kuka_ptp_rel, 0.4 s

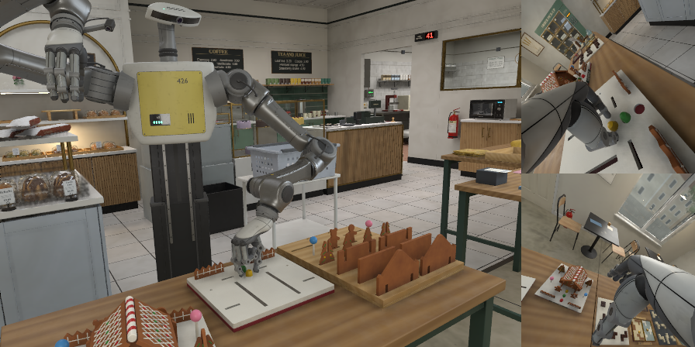R joints 87 70 -56 106 -103 86 -124, 603 -200 1323, 0 0 -100, 100 0 0, 104, tips 9 -10 133, 25 112 135, 7 113 135, -11 113 131. L joints 20 47 -52 112 47 -45 -16, 519 166 839, 12 1 -99, -36 93 -4, 17, tips 15 -27 134, 16 -74 136, 7 -47 74, -11 -44 68. Torso joints 862. Base. Camera 1492 -14 1298, -96 22 -19, 23 97 -4

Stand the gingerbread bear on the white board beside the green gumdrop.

L: PTP_REL {A1 0.14, A2 0.97, A3 0.46, A4 2.05, A5 0.01, A6 -1.02, A7 0.86}
L: GRIP(15.3)
L: SET_thumb({thumb_x -0.1, thumb_y -1.4, thumb_z 0.0})
L: SET_index({index_x 0.0, index_y 2.5, index_z 0.0})
L: SET_middle({middle_x 0.1, middle_y 0.0, middle_z 4.6})
L: SET_ring({ring_x 0.0, ring_y 0.3, ring_z 1.1})
